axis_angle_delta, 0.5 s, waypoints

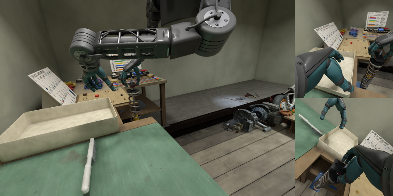R 322 -18 991, 0 0 -100, 100 1 0, 51, tips 15 14 124, 24 80 125, 6 80 125, -10 39 62. L 480 128 1032, -43 -25 -87, -51 86 0, 91, tips 15 6 124, 21 -99 125, 4 -100 125, -13 -99 121. Base. Camera 517 737 1182, -33 -88 -35, -93 37 -7

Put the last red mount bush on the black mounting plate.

right position: 0.0 0.0 2.5; rotation: 0.35 -0.05 -0.94 0.4; gripper: 5.2; thumb: 0.0 -0.1 0.0; index: 0.0 0.0 0.0; middle: 0.0 0.1 0.0; ring: 0.0 0.1 0.3
left position: 0.0 0.0 0.0; thumb: 0.0 0.0 0.0; index: 0.0 0.0 0.0; middle: 0.0 0.0 0.0; ring: 0.0 0.0 0.0
base: -0.1 0.0 0.0
